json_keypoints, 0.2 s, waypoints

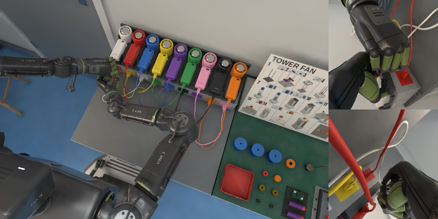R 543 104 83, 99 16 0, -14 89 -44, 0, tips 18 40 106, 19 50 108, 7 45 63, -10 43 56, -22 42 51. L 566 114 95, 78 -6 -62, 5 100 -4, 8, tips 18 -31 106, 18 -64 108, 7 -44 74, -10 -40 66, -21 -39 60. Base. Camera 174 -274 951, 30 10 -95, 34 -94 1
{"right": {"points": [424.6, 85.0, 82.5, 544.5, 95.3, 87.0, 541.6, 113.0, 78.1], "thumb": [17.7, 40.0, 105.7], "index": [19.4, 50.1, 107.9], "middle": [6.5, 45.0, 62.6], "ring": [-10.4, 42.8, 55.8], "little": [-22.1, 41.7, 50.9]}, "left": {"points": [471.4, 121.1, 168.9, 566.2, 127.7, 94.4, 564.9, 100.0, 95.5], "thumb": [17.7, -30.9, 106.3], "index": [17.7, -63.6, 107.6], "middle": [6.7, -43.8, 73.8], "ring": [-9.7, -39.8, 65.9], "little": [-21.3, -38.7, 59.6]}, "base": [0.0, 0.0, 0.000]}

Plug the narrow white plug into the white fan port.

{"right": {"points": [424.6, 85.1, 82.5, 544.5, 95.3, 87.0, 541.7, 113.0, 78.2], "thumb": [18.5, 45.7, 103.0], "index": [20.4, 44.6, 104.4], "ring": [-10.6, 43.0, 55.8], "little": [-21.7, 41.7, 50.9]}, "left": {"points": [470.5, 122.7, 169.6, 565.2, 125.0, 95.0, 564.1, 101.4, 96.6], "thumb": [17.7, -33.9, 105.8], "index": [18.2, -60.6, 107.1], "middle": [5.7, -43.8, 73.8], "ring": [-9.7, -40.8, 65.4], "little": [-21.3, -39.7, 59.6]}, "base": [0.1, 0.0, 0.000]}
